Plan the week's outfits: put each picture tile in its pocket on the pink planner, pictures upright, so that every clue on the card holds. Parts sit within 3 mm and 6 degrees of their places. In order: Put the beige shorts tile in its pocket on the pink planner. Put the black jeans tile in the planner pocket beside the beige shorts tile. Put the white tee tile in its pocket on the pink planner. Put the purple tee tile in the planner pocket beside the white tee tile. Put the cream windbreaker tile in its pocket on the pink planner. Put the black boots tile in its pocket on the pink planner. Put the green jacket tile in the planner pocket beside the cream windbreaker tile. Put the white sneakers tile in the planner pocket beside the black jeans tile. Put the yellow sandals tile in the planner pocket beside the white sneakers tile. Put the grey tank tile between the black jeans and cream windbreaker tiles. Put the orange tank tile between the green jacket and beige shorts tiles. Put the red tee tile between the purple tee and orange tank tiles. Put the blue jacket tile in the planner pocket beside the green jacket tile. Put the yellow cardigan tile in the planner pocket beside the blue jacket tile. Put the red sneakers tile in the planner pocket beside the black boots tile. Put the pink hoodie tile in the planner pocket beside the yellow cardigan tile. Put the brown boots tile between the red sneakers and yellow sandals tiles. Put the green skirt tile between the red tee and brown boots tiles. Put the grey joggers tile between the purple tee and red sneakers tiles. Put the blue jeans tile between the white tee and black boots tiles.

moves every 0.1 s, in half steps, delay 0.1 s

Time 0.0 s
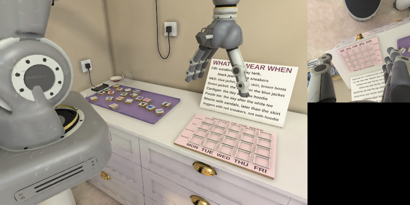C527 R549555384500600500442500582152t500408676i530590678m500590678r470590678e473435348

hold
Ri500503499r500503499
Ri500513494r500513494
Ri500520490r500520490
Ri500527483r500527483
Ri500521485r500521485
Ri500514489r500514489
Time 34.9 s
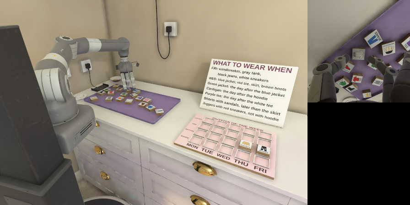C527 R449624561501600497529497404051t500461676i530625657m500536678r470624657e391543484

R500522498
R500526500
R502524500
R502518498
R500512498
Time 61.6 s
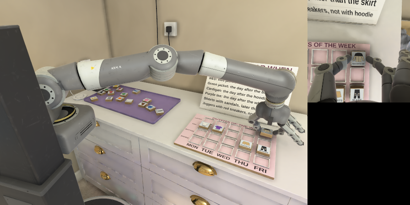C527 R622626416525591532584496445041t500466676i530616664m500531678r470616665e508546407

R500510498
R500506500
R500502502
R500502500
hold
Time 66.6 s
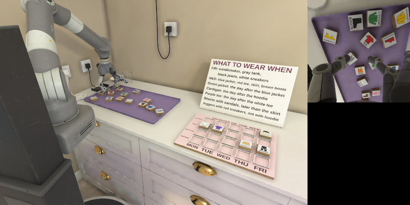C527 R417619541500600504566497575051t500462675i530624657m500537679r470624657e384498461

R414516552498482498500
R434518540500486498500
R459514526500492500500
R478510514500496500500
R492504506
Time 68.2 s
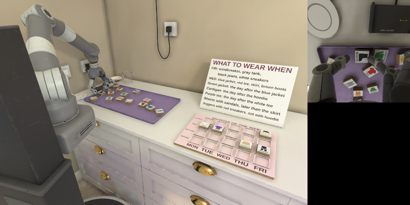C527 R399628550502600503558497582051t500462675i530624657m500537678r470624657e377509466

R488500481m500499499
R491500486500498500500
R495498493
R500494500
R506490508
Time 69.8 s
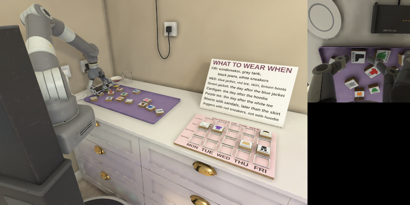C527 R399630550502600503558497582050t500462675i530624657m500536678r470624657e377509466

hold
hold
R500500500
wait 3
Rt500504500m500496500
hold
Rt500504500
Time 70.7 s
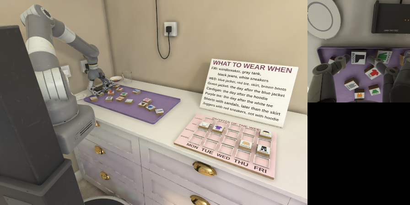C527 R399630550502600503558497582045t500464675i530624657m500533678r470624657e377509466

Rt500504500m500496500
Rt500504500m500496500
Rt500499500m500500501
Rt500501500i500498502m500498500r500498502
Ri500495504r500495504
R500496500t500502500i500494505m500497499r500494505
R500488500i500494505r500494505
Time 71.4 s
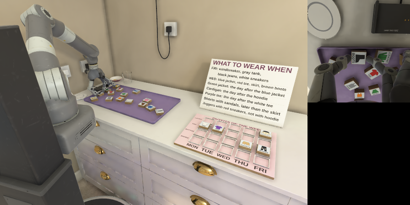C527 R399630550502600503558497582041t500466676i530620661m500531678r470619661e377509466

R505476495m500497499
R511468488i500497502r500497502
R526464477
R542468460i500499501
R562472442e517452471
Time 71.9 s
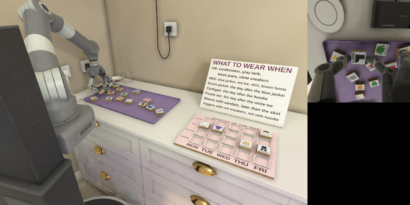C527 R405622545502600503558496582041t500466676i530616664m500531678r470615664e379501462

R580478426500498500500
R586484417
R592490412
R591494414
R591498414
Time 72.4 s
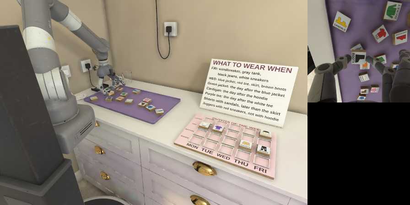C527 R428618522502600504557496582041t500466676i530616664m500531678r470616664e390487452

R591500414498498500500
R589500413e544474479
R589500413
R591500414
R593498414
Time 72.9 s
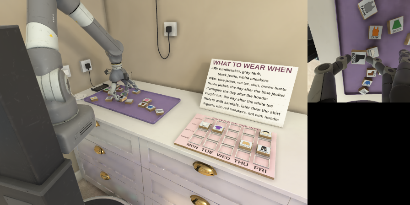C527 R456618496501600504556496583041t500466676i530616664m500531678r470616664e404479446

R591500414
R589500413498498500500
R589500413
R592500412e550496487
R591500414
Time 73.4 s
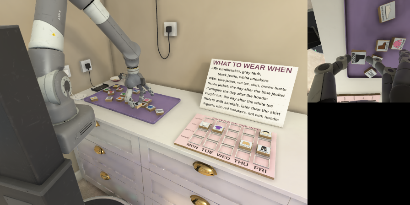C527 R479618474501600504555496583041t500466676i530616664m500531678r470616664e420475440

R591500416
R591500414498498498500
R592498412
R589498413
R589500413
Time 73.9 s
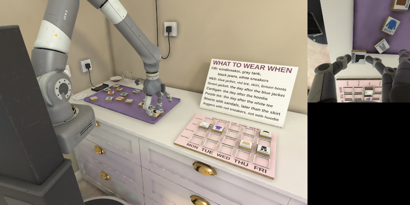C527 R506618448502600503554496584041t500466676i530616664m500531678r470616664e437476436

R591500414500500500500e563518492
R591502414
R591502414
R589506415
R586510417498498498500
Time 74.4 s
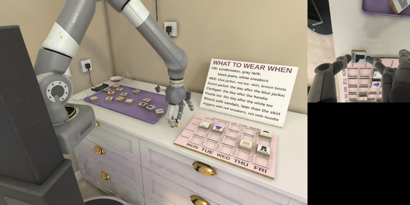C527 R531619424501600503554497584041t500466676i530616664m500531678r470616664e456482432

R576514427
R561516440
R542514458
R526512477
R510508490
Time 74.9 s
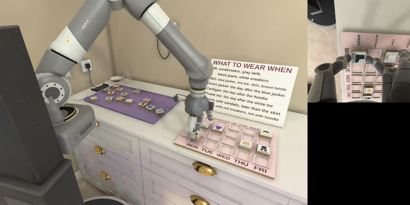C527 R544623412501600503553497585041t500466676i530616664m500531678r470616664e470489427

hold
hold
R500498500
hold
R500504500
R500510500500500502500
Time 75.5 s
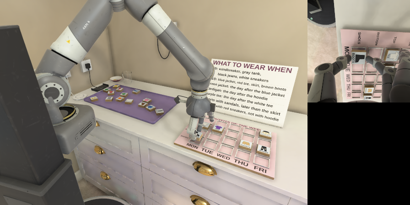C527 R544624412502600503553497585041t500466676i530616664m500531678r470616664e470489427

R502514500498500502500e509514514
R502514500498500502500
R500514502
R498510502
R498506500
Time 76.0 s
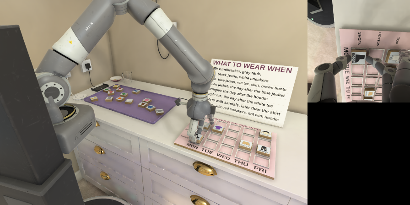C527 R544627412501600502553498585041t500466676i530616664m500531678r470616664e472492429

R500504500
hold
hold
hold
R498502500m500499500
